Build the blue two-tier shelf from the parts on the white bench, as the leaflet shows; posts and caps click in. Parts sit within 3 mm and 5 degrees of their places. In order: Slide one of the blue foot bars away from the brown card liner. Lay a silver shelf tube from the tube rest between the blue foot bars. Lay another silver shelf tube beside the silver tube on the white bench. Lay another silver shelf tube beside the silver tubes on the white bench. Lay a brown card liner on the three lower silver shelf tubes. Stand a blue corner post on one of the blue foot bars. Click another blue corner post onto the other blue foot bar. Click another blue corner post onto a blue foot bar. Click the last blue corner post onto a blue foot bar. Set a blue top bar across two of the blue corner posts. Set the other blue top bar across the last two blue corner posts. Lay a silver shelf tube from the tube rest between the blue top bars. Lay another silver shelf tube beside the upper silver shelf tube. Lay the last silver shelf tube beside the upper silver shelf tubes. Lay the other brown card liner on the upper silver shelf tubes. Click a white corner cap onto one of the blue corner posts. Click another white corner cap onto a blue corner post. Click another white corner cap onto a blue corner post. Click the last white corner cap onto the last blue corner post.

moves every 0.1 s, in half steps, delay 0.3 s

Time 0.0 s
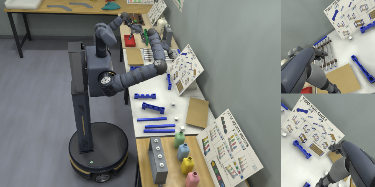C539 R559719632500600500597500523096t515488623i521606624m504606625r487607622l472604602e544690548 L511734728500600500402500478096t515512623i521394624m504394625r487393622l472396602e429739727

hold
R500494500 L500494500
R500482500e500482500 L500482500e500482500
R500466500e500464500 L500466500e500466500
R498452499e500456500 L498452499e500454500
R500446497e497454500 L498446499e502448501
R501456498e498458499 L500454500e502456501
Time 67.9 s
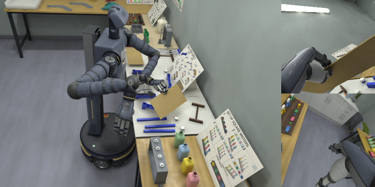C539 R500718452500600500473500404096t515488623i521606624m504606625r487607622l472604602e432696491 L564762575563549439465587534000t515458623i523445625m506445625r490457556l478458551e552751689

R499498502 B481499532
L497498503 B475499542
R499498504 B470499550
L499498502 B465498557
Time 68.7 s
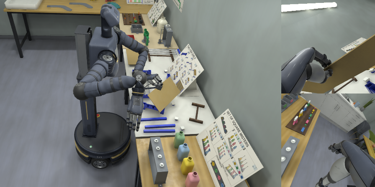C539 R515719464500600500491500400096t515488623i521606624m504606625r487607622l472604602e441696489 L556762596573549451459587527000t515458623i523445625m506445625r490457556l478458551e524751706

R500500500 B453497577
B453496577
B454497575
Lt501490496i498511495m500509495 B457497570
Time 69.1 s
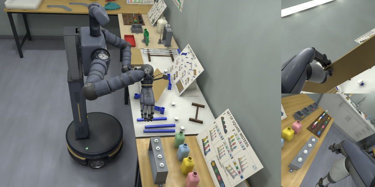C539 R530718483500600500514500401096t515488623i521606624m504606625r487607622l472604602e452696490 L540762621582549469454587517000t515458623i523445625m506445625r490457556l478458551e484751720

B460497566
B464497560
R501500498 B468498550
L501500498 B473498541
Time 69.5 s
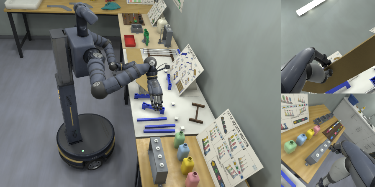C539 R540718504500600500536500407096t515488623i521606624m504606625r487607622l472604602e463696493 L518762641587548488452587506000t515458623i523445625m506445625r490457556l478458551e441751725

B479499533
R501502498 B486499523
B493499512
R501502498 L503502500
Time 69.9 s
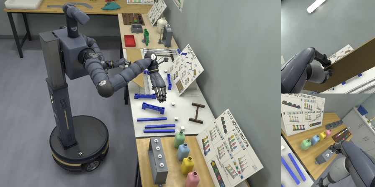C539 R545718521500600500551500414096t515488623i521606624m504606625r487607622l472604602e470696497 L500762652587548503452587498000t515459623i523446625m507445625r490457556l478458551e410751722

L503500500
R500500500
hold
hold
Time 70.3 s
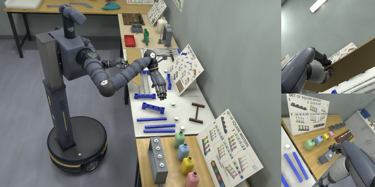C539 R545718525500600500555500416096t515488623i521606624m504606625r487607622l472604602e471696498 L495762654587548507452587496000t515459623i523446625m507445625r490457556l478458551e402751720

L500500500
hold
hold
hold
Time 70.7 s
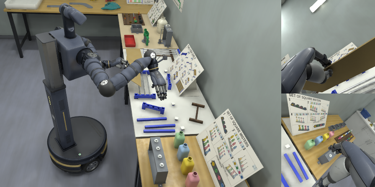C539 R545718525500600500555500416096t515488623i521606624m504606625r487607622l472604602e471696498 L495761654587549507452587496000t515459623i523446625m507445625r490457556l478458551e402751720

L520502499498500499500 B500500500
L544504496497500497500
L568508493497500497500
L583516490496500499500e549500463
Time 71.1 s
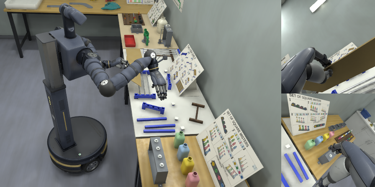C539 R545719525500600500555500416096t515488623i521606624m504606625r487607622l472604602e471696498 L495762654587549507452587496000t515459623i523446625m507445625r490457556l478458551e402751720

L583528490497498500500e550502459
L572540494502496501500e541506456
L545542497e523510467
L518536497t502490497i499510496m498509495e509510481
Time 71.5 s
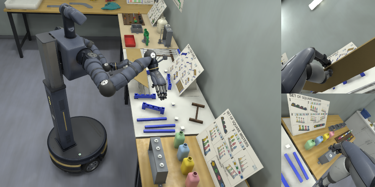C539 R545718525500600500555500416096t515488623i521606624m504606625r487607622l472604602e471696498 L509764652588547506453588493000t515459623i523446625m507445625r490457556l478458551e410751714

L503522500502500501500
hold
hold
hold
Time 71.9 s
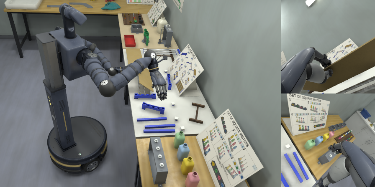C539 R545719525500600500555500416096t515488623i521606624m504606625r487607622l472604602e471696498 L520773651587548508452588493000t515459623i523446625m506445625r490457556l478458551e416753707

L498514499497498500500
L496530499
L496536499
L497538500
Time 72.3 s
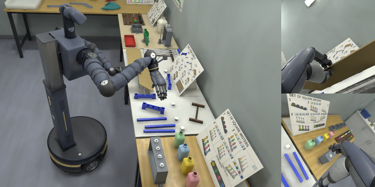C539 R545719525500600500555500416096t515488623i521606624m504606625r487607622l472604602e471696498 L520773651587548508452587494000t515460623i524447624m505446625r490457556l478458551e416753707

L493540499
L486540498e494512492
L482538500e492510493
L484536500t502487495e491512492
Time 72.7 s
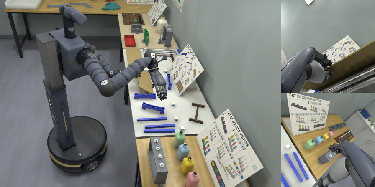C539 R545719525500600500555500416096t515488623i521606624m504606625r487607622l472604602e471696498 L519782651587549508452587492000t515460623i524447624m505446624r490457556l478458551e414757704

L489536501e492514491
L492532501e495512490
L494528500
L496524499t502488496i498506498m500506498
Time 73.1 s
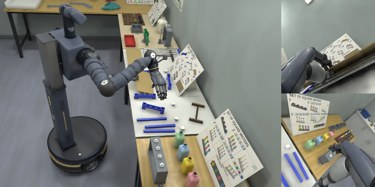C539 R545718525500600500555500416096t515488623i521606624m504606625r487607622l472604602e471696498 L516789651587549508452587492000t515461624i524447624m505446624r490457556l478458551e412760702

L498514499t500495498i499502499m500502499
L500506500t500499500i500499500m500499500
Lt500500499i501497500m500498500
Lt500501499i501496500m500497500
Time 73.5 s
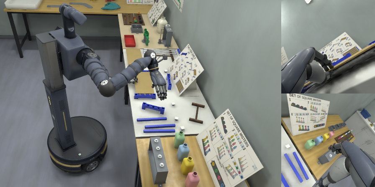C539 R545718525500600500555500416096t515488623i521606624m504606625r487607622l472604602e471696498 L515796651587548508453588492002t515463624i523448624m505446624r490457556l478458551e411762700

Lt500503499i500496500m500496500
Lt500503500i500497500
Li500498500
Li500497501m500498501r500500503l500500503
